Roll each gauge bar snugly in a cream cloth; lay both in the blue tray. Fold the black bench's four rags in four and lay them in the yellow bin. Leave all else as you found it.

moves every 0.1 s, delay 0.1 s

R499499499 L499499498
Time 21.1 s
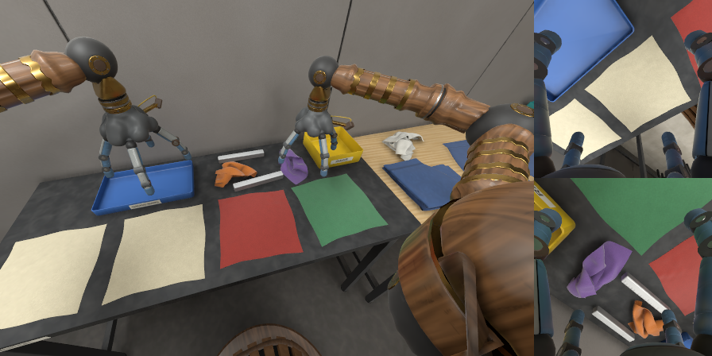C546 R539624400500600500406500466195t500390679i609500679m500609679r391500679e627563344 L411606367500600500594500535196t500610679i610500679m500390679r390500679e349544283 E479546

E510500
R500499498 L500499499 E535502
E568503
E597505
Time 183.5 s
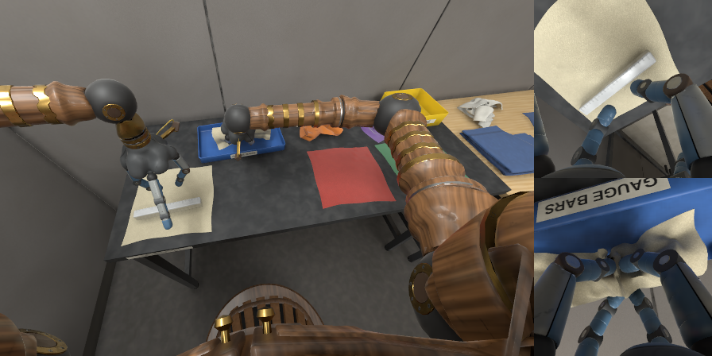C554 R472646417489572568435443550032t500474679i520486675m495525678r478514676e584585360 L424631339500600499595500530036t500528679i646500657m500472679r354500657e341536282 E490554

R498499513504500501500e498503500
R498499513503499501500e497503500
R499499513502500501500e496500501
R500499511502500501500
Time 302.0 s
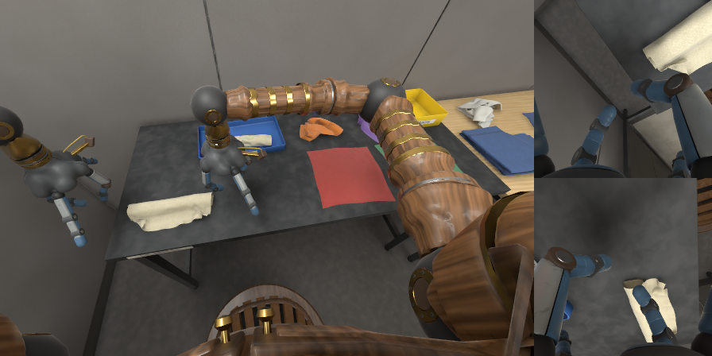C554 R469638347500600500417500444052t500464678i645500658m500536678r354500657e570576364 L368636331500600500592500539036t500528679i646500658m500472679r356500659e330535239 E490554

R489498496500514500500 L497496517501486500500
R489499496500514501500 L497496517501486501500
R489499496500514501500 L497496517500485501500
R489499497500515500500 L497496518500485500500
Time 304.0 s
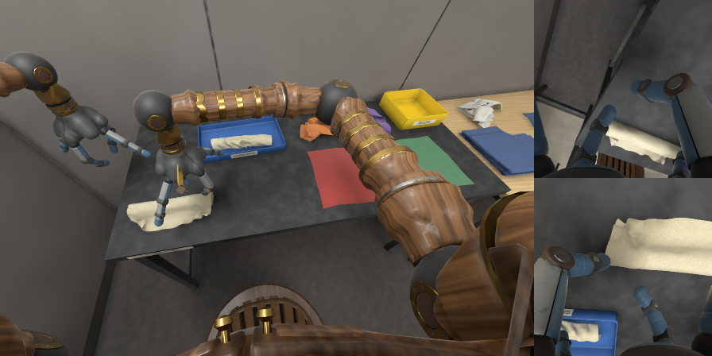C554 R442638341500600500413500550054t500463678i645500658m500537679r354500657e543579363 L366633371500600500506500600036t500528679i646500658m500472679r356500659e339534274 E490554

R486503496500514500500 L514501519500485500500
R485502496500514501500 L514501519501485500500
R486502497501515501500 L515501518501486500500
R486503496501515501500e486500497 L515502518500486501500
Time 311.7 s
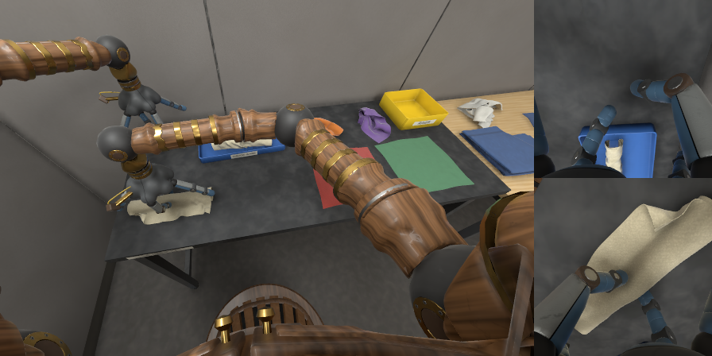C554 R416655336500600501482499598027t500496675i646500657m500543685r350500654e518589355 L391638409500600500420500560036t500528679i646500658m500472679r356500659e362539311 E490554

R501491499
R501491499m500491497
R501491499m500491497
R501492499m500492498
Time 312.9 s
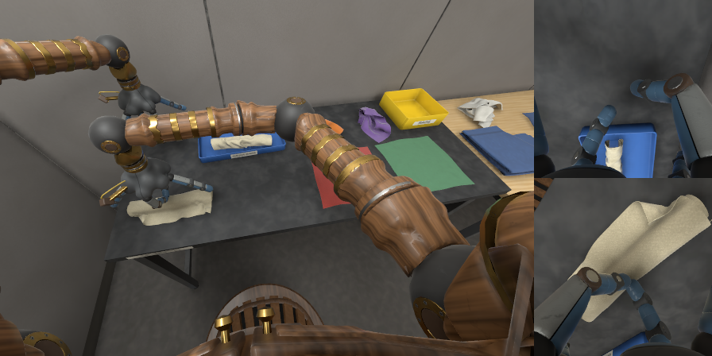C554 R416649336500600501482499598000t500499673i647500656m500518679r352500655e518585356 L391638409500600500420500560036t500528679i646500658m500472679r356500659e362539311 E490554

R501499500500497500500t500472505m500515500
R501499500500497500500t500478502m500518500
R501499501500496500500t500487501
R501500501500495500500
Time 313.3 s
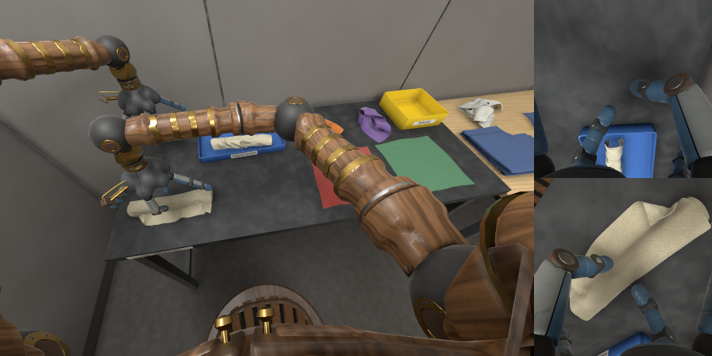C554 R416649337500600500478500597048t500466678i646500657m500534678r354500658e518585356 L391638409500600500420500560036t500528679i646500658m500472679r356500659e362539311 E490554

R502500500500495500500
R502499500500495500500t500499500
R501499501500495501500
R501499501500495501500
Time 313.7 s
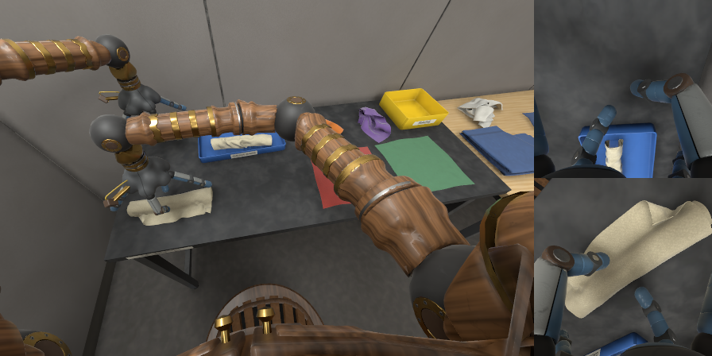C554 R416649337500600500470500595058t500462679i646500657m500539679r354500658e518585356 L391638409500600500420500560036t500528679i646500658m500472679r356500659e362539311 E490554

R501499500500495500500
R501499500500495500500
R501499501500495500500
R501499501500495500500
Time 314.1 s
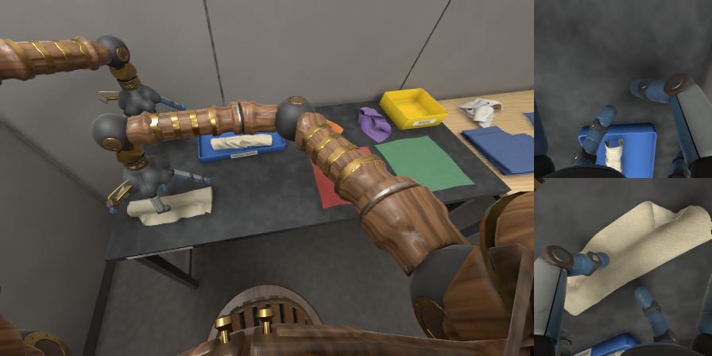C554 R416649338500600500462500593058t500461679i646500657m500539679r354500658e518585356 L391638409500600500420500560036t500528679i646500658m500472679r356500659e362539311 E490554

R501499500500496500500
R501499500500497500500
R501499500500497500500
hold
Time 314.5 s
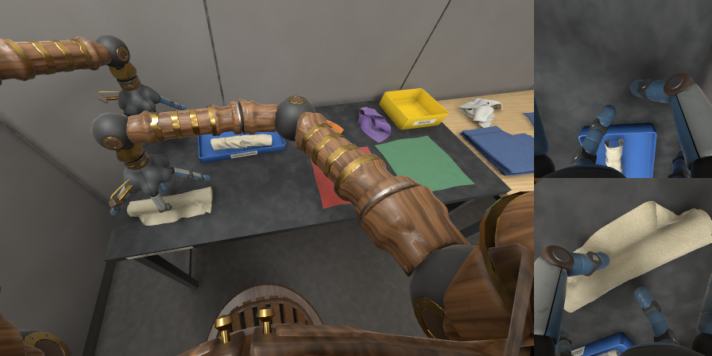C554 R416649339500600500457500590058t500461679i646500657m500539679r354500658e518585356 L391638409500600500420500560036t500528679i646500658m500472679r356500659e362539311 E490554

hold
R501501500
R501503500
R501504499
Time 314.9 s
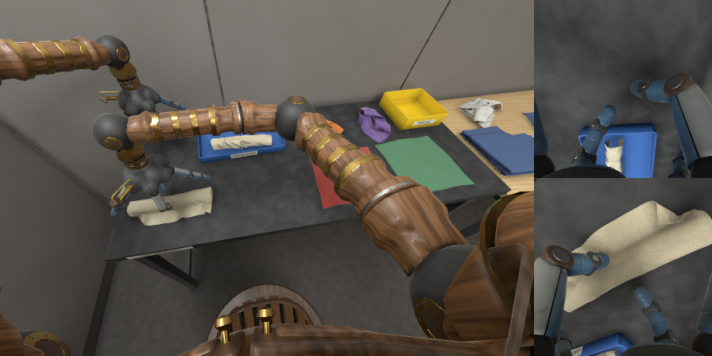C554 R416650339500600500456500590058t500461679i646500657m500539679r354500658e518585356 L391638409500600500420500560036t500528679i646500658m500472679r356500659e362539311 E490554

R501505499e500500500
R501506499
R501506499
R502507499
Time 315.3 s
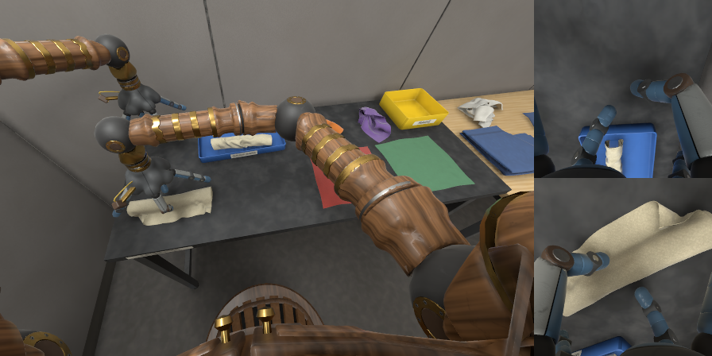C554 R416652339500600500456500590058t500461679i646500657m500539679r354500658e518585356 L391638409500600500420500560036t500528679i646500658m500472679r356500659e362539311 E490554

R502507500
R501507500
R501506499
R501505499
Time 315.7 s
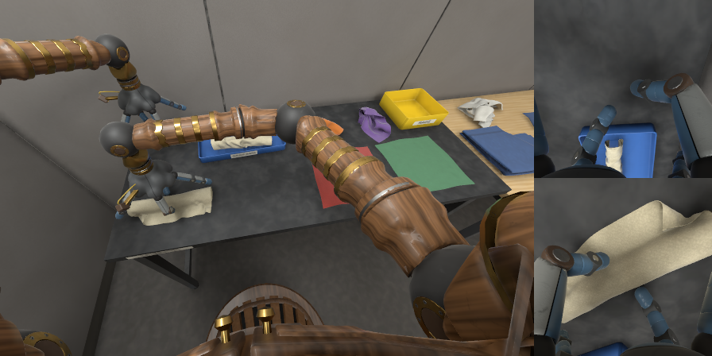C554 R416656339500600500456500590058t500461679i646500657m500539679r354500658e519588356 L391638409500600500420500560036t500528679i646500658m500472679r356500659e362539311 E490554

R501504499
R501503499
R501502499
hold
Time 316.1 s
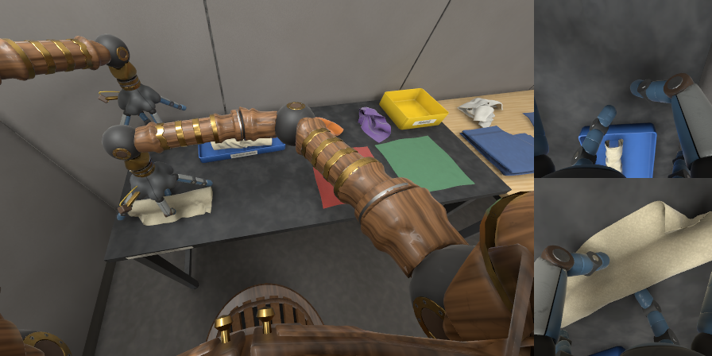C554 R416658339500600500456500590058t500461679i646500657m500539679r354500658e519589355 L391638409500600500420500560036t500528679i646500658m500472679r356500659e362539311 E490554

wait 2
Rt500505500m500496500
hold
Rt500505500m500496500
Rt500505500m500496500
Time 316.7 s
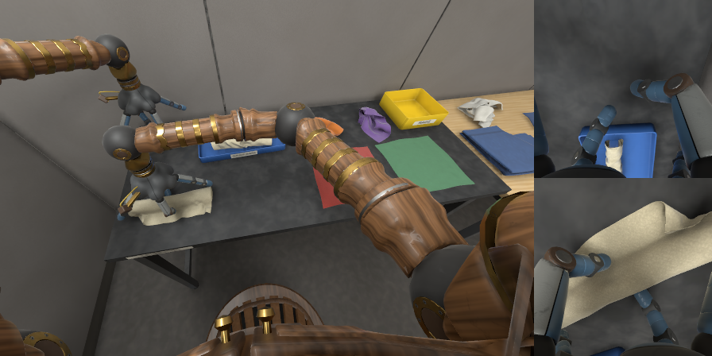C554 R416658339500600500456500590052t500465679i646500657m500536679r354500658e519589355 L391638409500600500420500560036t500528679i646500658m500472679r356500659e362539311 E490554

Rt500505500m500496500
Rt500505500m500496500
Rt500505500m500496500
Rt500505500m500496500
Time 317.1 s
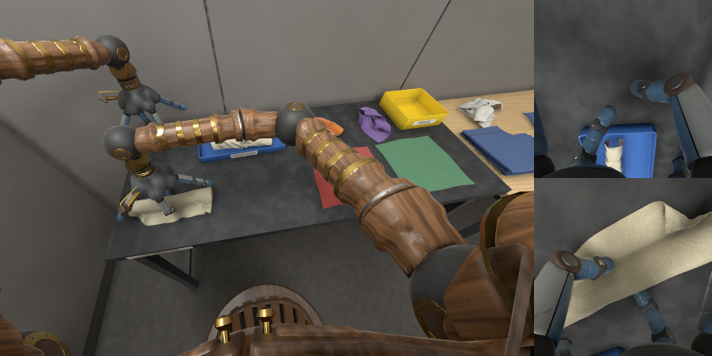C554 R416658339500600500456500590041t500471679i646500657m500532679r354500658e519589355 L391638409500600500420500560036t500528679i646500658m500472679r356500659e362539311 E490554

Rt500505500m500495500
Rt500505500m500495500
Rt500505500m500495500
Rt500506500m500494500
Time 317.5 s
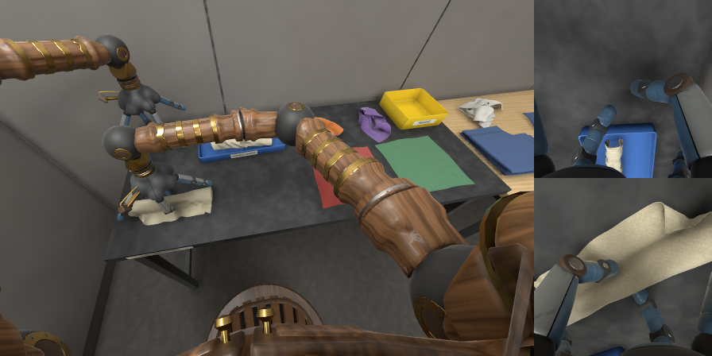C554 R416658339500600500456500590030t500478679i646500657m500528680r354500658e519589355 L391638409500600500420500560036t500528679i646500658m500472679r356500659e362539311 E490554

Rt500506499m500493499
Rt500503498m500495498
Rt500514493i498500502m500480490r503500503
Rt500523487i494500505m501466481r507500506
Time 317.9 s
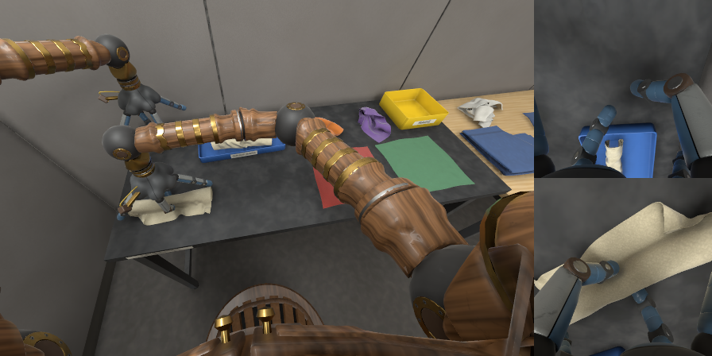C554 R416658339500600500456500590029t500479680i646500658m499528681r355500658e519589355 L391638409500600500420500560036t500528679i646500658m500472679r356500659e362539311 E490554

Rt500530481i492500507m501457472r507500506
Ri492500506r508500506
R501500499500499500500i492500506r508500506
Rt500528482i492500506r508500506
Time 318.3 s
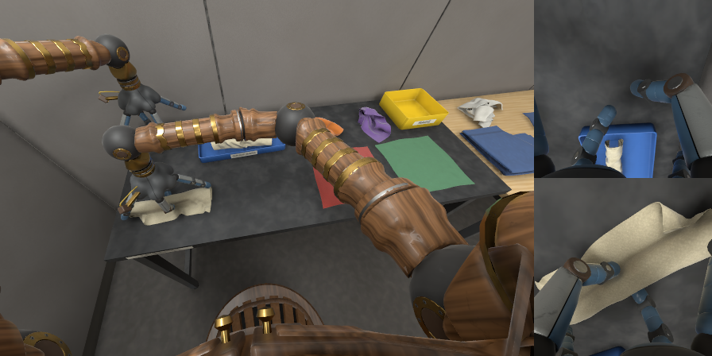C554 R416658339500600500456500590027t500481679i637500665m500528681r363500665e519589355 L391638409500600500420500560036t500528679i646500658m500472679r356500659e362539311 E490554

Ri492500505r508500505
Ri492500505r508500505
Ri493500504r507500504
Ri492500504r507500504
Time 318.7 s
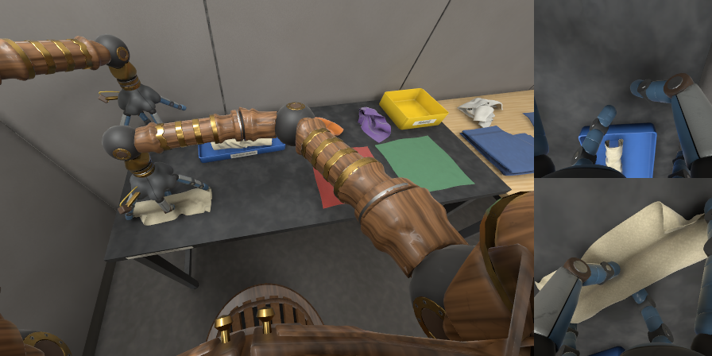C554 R416658339500600500456500590027t500481679i628500671m500528681r373500671e519589355 L391638409500600500420500560036t500528679i646500658m500472679r356500659e362539311 E490554

Ri493500504r506500503
Ri494500503r505500502
Ri494500503r504500502
Ri496500502r505500502
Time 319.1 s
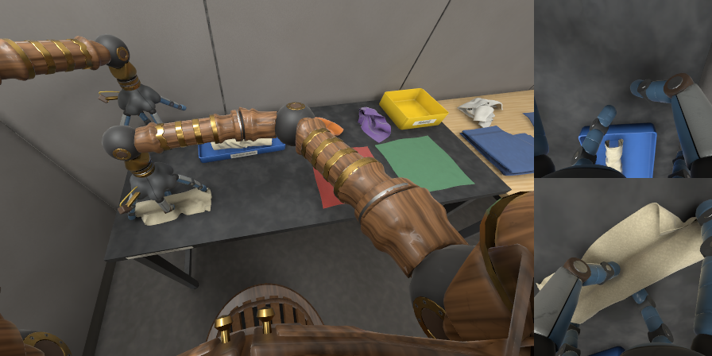C554 R416658339500600500455500590027t500481679i620500675m499528681r380500675e519589355 L391638409500600500420500560036t500528679i646500658m500472679r356500659e362539311 E490554

Ri496500502
hold
L501499499
hold
Ri498501500
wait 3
R501498500
R501496500
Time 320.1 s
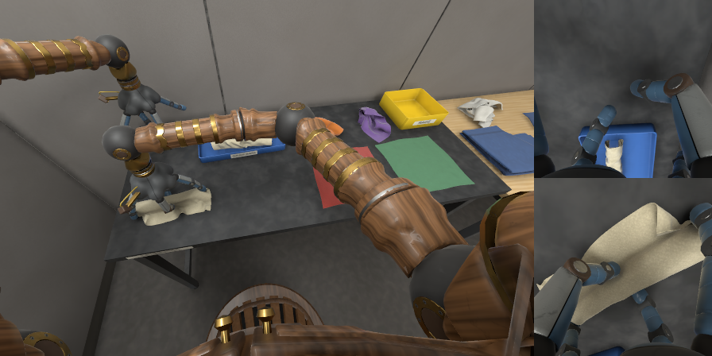C554 R416658339500600500455500589027t500481679i616499677m500528681r382500676e519589355 L391638409500600500420500560036t500528679i646500658m500472679r356500659e362539311 E490554

R501494499
R501492499
R501490499
R501489499
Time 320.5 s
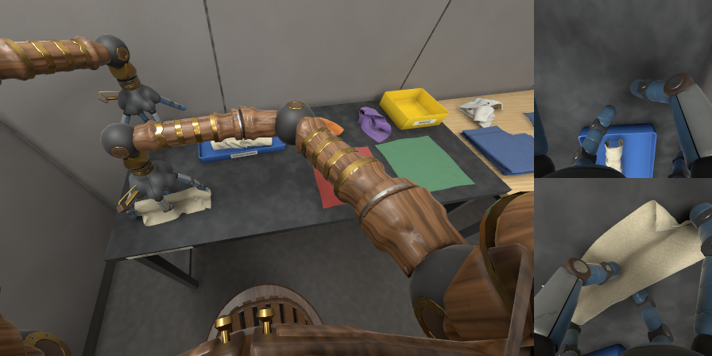C554 R416656339500600500455500589027t500481679i616499677m499528681r382500676e519588355 L391638409500600500420500560036t500528679i646500658m500472679r356500659e363539311 E490554

R501488499
R501488500
R501489500e499493501
R501490499e499493501
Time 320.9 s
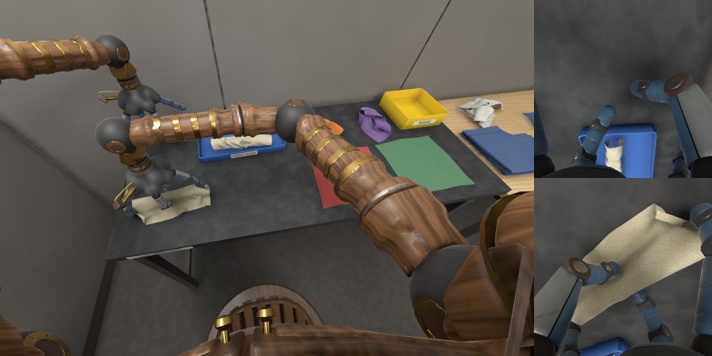C554 R416652339500600500455500589027t500481679i616499677m499528681r382500676e519586356 L391638409500600500420500560036t500528679i646500658m500472679r356500659e363539311 E490554

R501491499
R501492499
R501493499
R501495499
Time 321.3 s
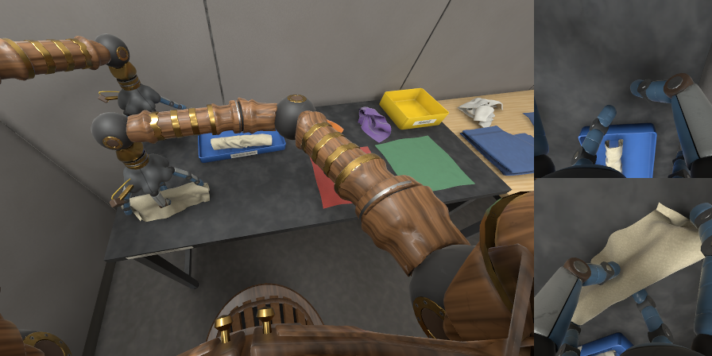C554 R416649339500600500455500589027t500481679i616499677m499528681r382500676e518584356 L391637409500600500420500560036t500528679i646500658m500472679r356500659e363539311 E490554

hold
hold
hold
hold
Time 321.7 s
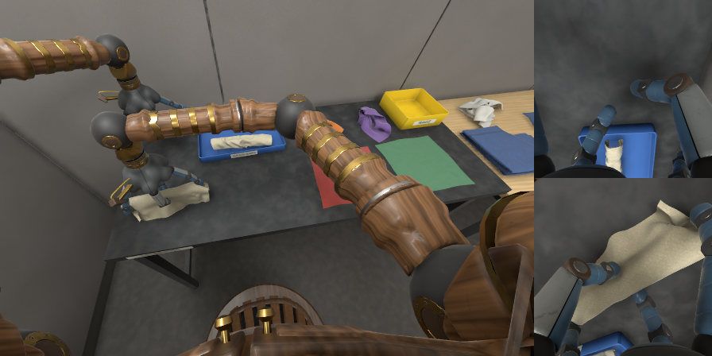C554 R416649339500600500455500589027t500481679i616499677m499528681r382500676e518584356 L391638409500600500420500560036t500528679i646500658m500472679r356500659e363539311 E490554

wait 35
R502493500
R503489501
R503486501
R503484501
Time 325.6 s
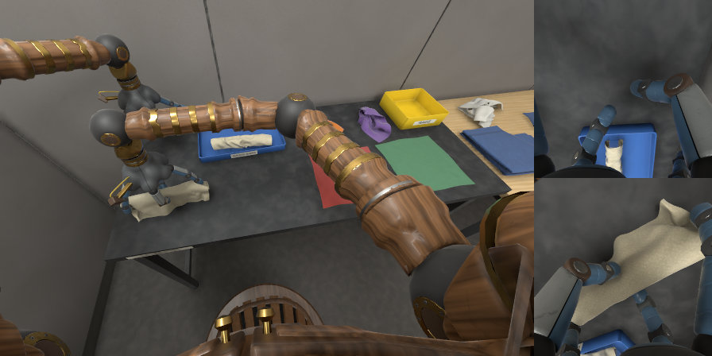C554 R416646339500600500455500589027t500481679i616499677m499528681r382500676e519582357 L391638409500600500420500560036t500528679i646500658m500472679r356500659e363539311 E490554

R505482503
R508482505
R512486506e508492504
R515490508e512493505
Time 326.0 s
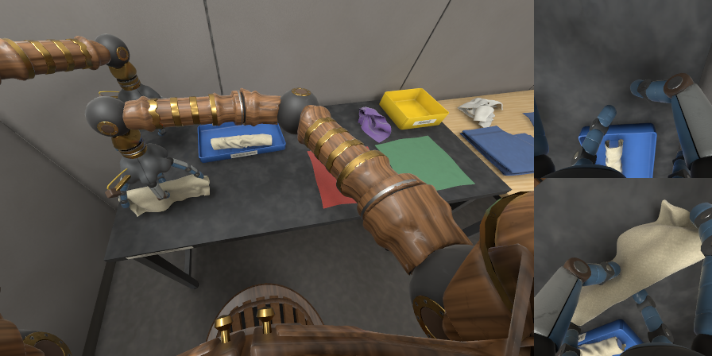C554 R418640341500600500455500589027t500481679i616499676m499528681r382500676e520580358 L391638409500600500420500560036t500528679i646500658m500472679r356500659e363539311 E490554

R516492509
R517494508
R517494509
R517494509
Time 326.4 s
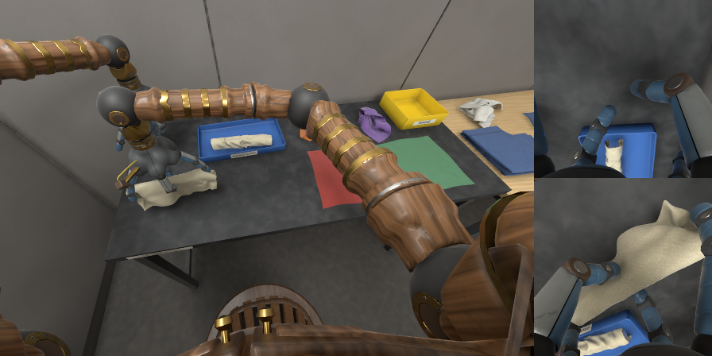C554 R425638346500600500455500589027t500481679i616499676m499528681r382500676e529579360 L391638409500600500420500560036t500528679i646500658m500472679r356500659e362539311 E490554

R517494509
R517495508
R517495508e516496504
R517494509
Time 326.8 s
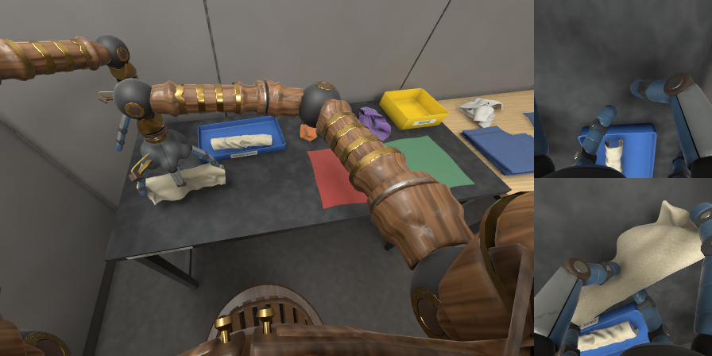C554 R431636349500600500455500589027t500481679i616499676m499528681r382500676e534579362 L391638409500600500420500560036t500528679i646500658m500472679r356500659e362539311 E490554

R516494510
R516494508
R515495507
R512495506
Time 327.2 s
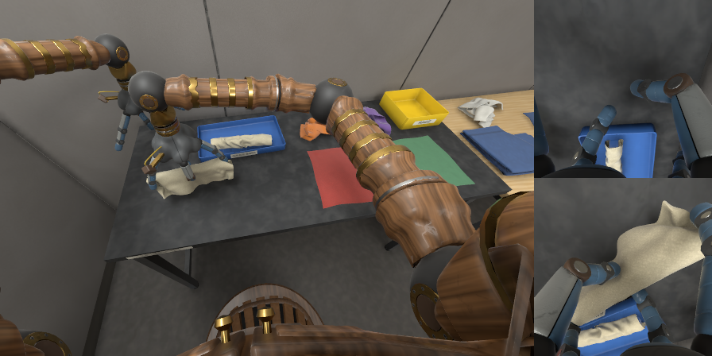C554 R439634354500600500455500589027t500481679i616499676m499528681r382500676e543577363 L391637409500600500420500560036t500528679i646500658m500472679r356500659e362539311 E490554

R509496504
R506497502
R504497501
hold
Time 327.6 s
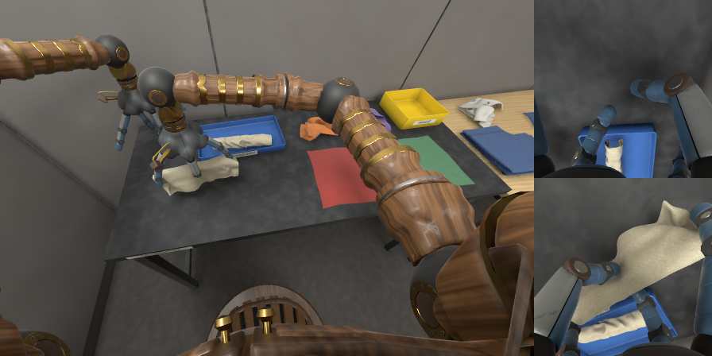C554 R442634356500600500455500589027t500481679i616499676m499528681r382500676e545577363 L391637409500600500420500560036t500528679i646500658m500472679r356500659e362539311 E490554

hold
Rr502500501
hold
hold
R504497503502501501500
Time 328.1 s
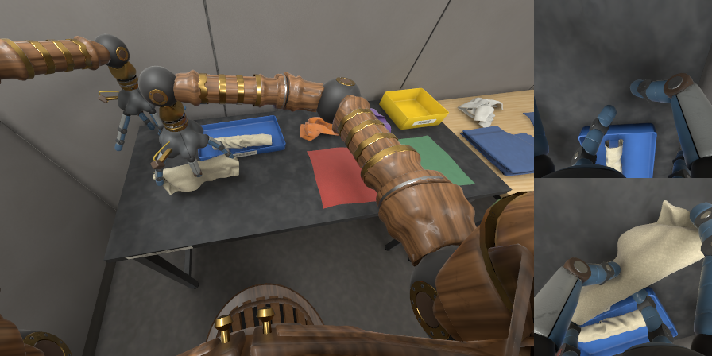C554 R442634356500600500455500589027t500481679i616499676m499528681r382500676e545577363 L391637409500600500420500560036t500528679i646500658m500472679r356500659e362539311 E490554

R506497507503501501500
R509496512504501501500
R512495516504501501500
R514495518505501502500e516493502
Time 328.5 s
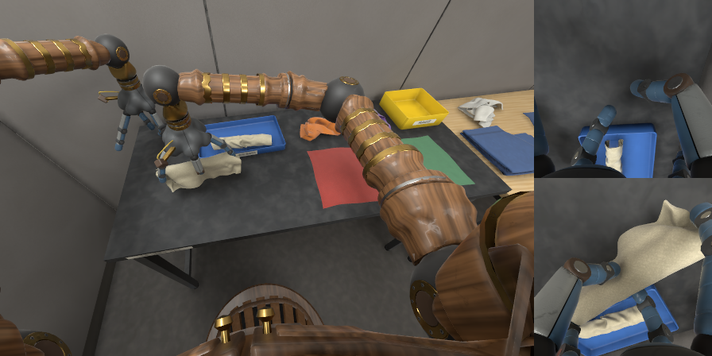C554 R445633360499600504457496590027t500481679i616499676m499528681r382500676e550577364 L391637409500600500420500560036t500528679i646500658m500472679r356500659e362539311 E490554

R514495519506501502500
R514494520506501501500
R514494520506502501500
R514495520507502502500
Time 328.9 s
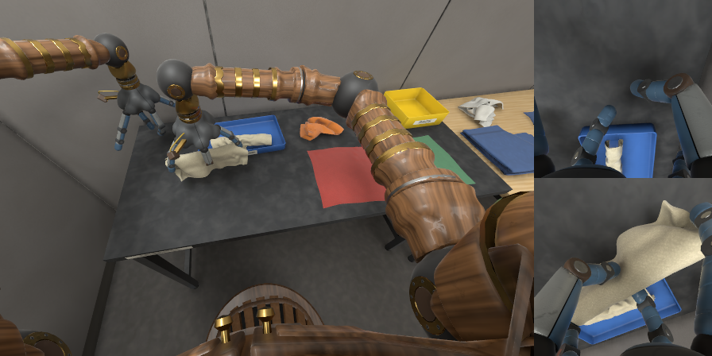C554 R450631370497599513458487590027t500481679i616499676m499528681r382500676e557573364 L391637408500600500420500560036t500528679i646500658m500472679r356500659e362539311 E490554

R515495520507501502500
R515495519506501501500
R514495519506502501500
R514495520506502502500e516497499
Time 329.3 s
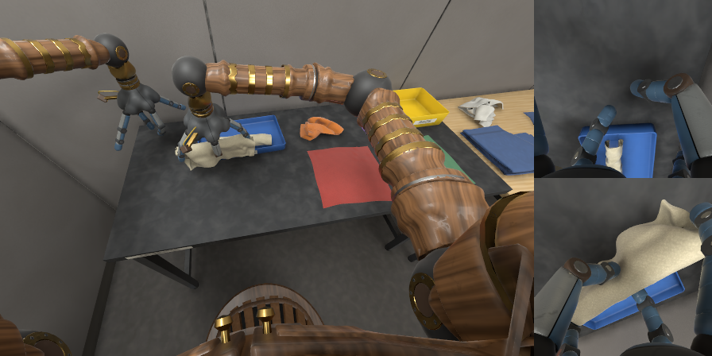C554 R456630378496598521460479589027t500481679i616499676m499528681r382500676e562573364 L391637408500600500420500560036t500528679i646500658m500472679r356500659e362539311 E490554

R513495520506501502500e516496499
R513495521507501502500e513496499
R512496521507501502500e511498499
R511497521508501502500e511499499
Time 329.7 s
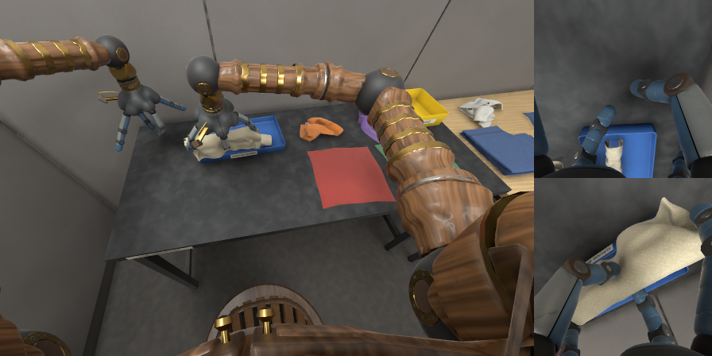C554 R461630388494595530463470588027t500481679i616499676m499528681r382500676e569572364 L391638408500600500420500560036t500528679i646500658m500472679r356500659e362539311 E490554

R510498521509501502500e511501498
R508498522510500502500e512502498
R507498522511500502500e511502498
R506501521511500502500e508503499
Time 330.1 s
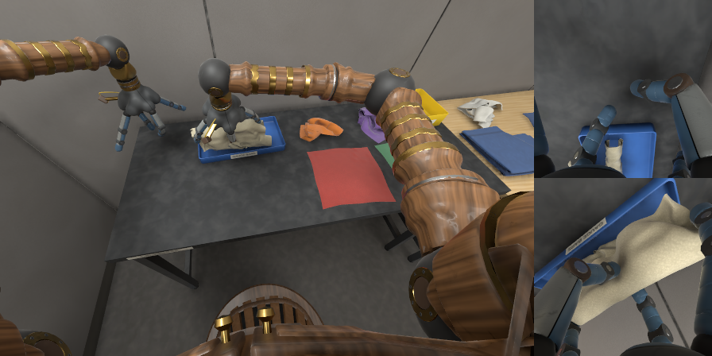C554 R465630399492590542465458584027t500481679i616499676m499528681r382500676e575572363 L391638409500600500420500560036t500528679i646500658m500472679r356500659e362539311 E490554

R505499523511500503500e507501499
R506501522510500503500e509505498
R506499522510500503500e507505498
R506500522511500502500e508507498
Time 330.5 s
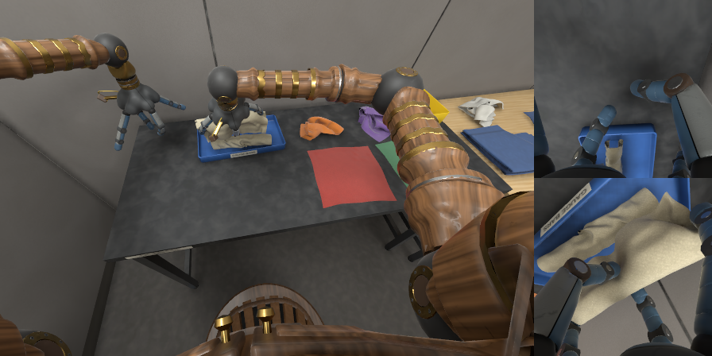C554 R467630410489583555466445576027t500481679i616499676m499527681r382500676e579572362 L391637408500600500420500560036t500528679i646500658m500472679r356500659e362539311 E490554

R505501523511500502500m501458473e507508498
R505500523511500503500e507507498
R505501522511500503500e507507498
R504503522511500502500e505510498
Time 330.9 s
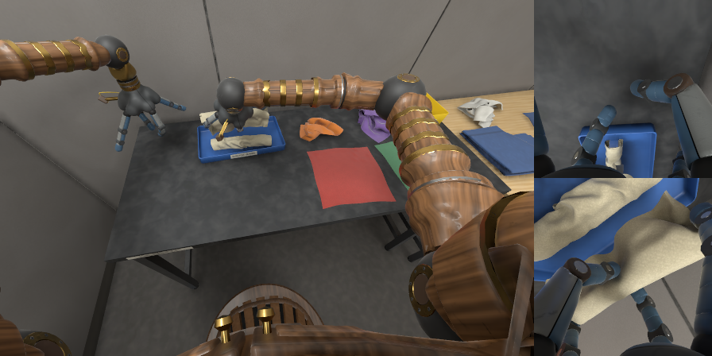C554 R469631421487573567468433567027t500481679i616498676m499527681r382500676e582575361 L391638408500600500420500560036t500528679i646500658m500472679r356500659e362539311 E490554

R503505521510500502500e503513498
R502510519509500502500e499513499
R500514518507500502500e497514499
R499512515506500502500e495514499
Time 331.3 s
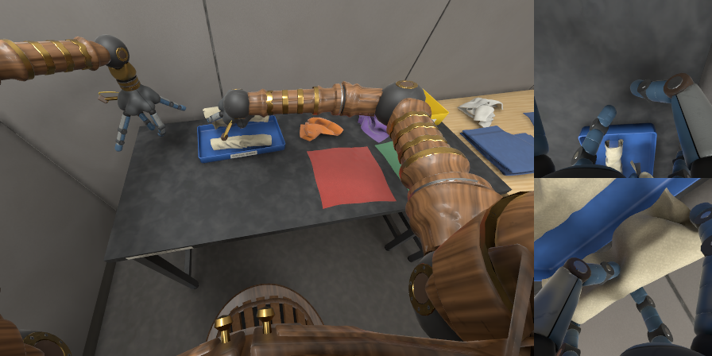C554 R470635433485561578470422556027t500481679i616499676m499527680r382500676e582580361 L391637408500600500420500560036t500528679i646500658m500472679r356500659e362539311 E490554

R499510510505500501500
R499507506504499501500
R500504504
R501501501501500501500
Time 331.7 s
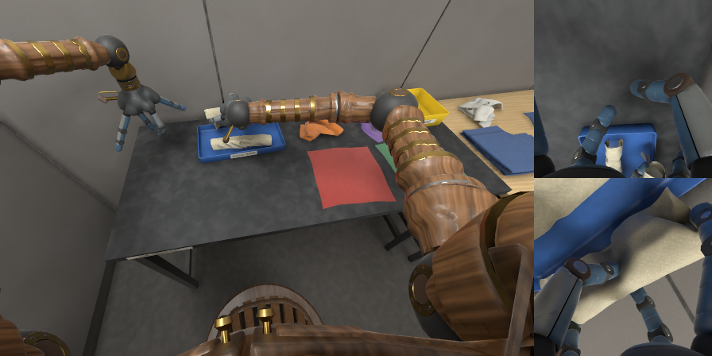C554 R469640438484556581471419551027t500481679i616499676m499527680r382500676e581584360 L391638408500600500420500560036t500528679i646500658m500472679r356500659e362539311 E490554

R501499499
hold
hold
hold
